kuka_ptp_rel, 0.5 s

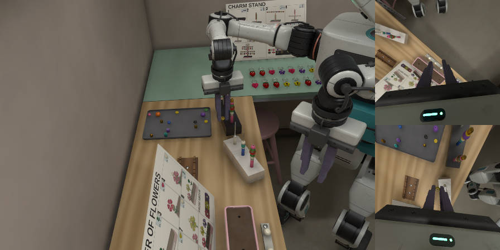R joints 105 80 -92 121 -81 99 -7, 356 -360 171, 1 0 -100, -76 65 -1, 15. L joints 112 4 -88 57 107 -105 55, 520 20 298, 0 0 -100, 0 100 0, 30. Torso joints 335. Base. Camera 1020 138 864, -53 -54 -66, -66 75 -9

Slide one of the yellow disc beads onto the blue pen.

R: PTP_REL {A1 3.08, A2 -13.66, A3 -1.20, A4 1.37, A5 4.45, A6 -2.42, A7 14.92}
R: GRIP(0.0)
L: PTP_REL {A1 0.01, A2 -0.06, A3 -0.01, A4 -0.03, A5 0.00, A6 -0.01, A7 0.03}
